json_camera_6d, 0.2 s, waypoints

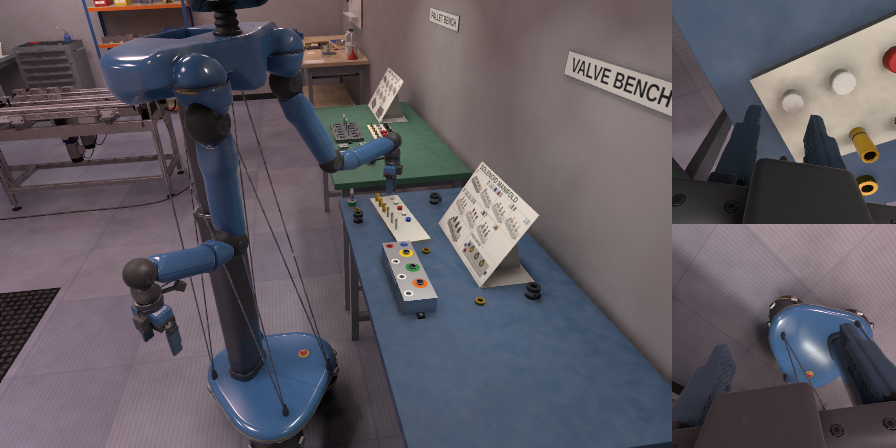R -453 307 1155, 3 85 52, -88 -23 42, 94. L 245 -158 1980, 3 86 52, -37 49 -79, 40. Base. Camera 959, -3 -86 -52
{"right": {"position": [-0.453, 0.307, 1.155], "rotation": [-0.479, 0.468, -0.742, -0.877, -0.226, 0.424], "gripper": 0.094}, "left": {"position": [0.245, -0.158, 1.980], "rotation": [0.928, 0.168, -0.333, -0.372, 0.489, -0.789], "gripper": 0.040}, "base": [0.000, 0.000, 0.000]}

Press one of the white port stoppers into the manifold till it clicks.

{"right": {"position": [-0.453, 0.307, 1.155], "rotation": [-0.479, 0.468, -0.742, -0.877, -0.226, 0.424], "gripper": 0.094}, "left": {"position": [0.246, -0.156, 1.979], "rotation": [0.928, 0.167, -0.334, -0.372, 0.491, -0.788], "gripper": 0.040}, "base": [0.000, 0.000, 0.000]}
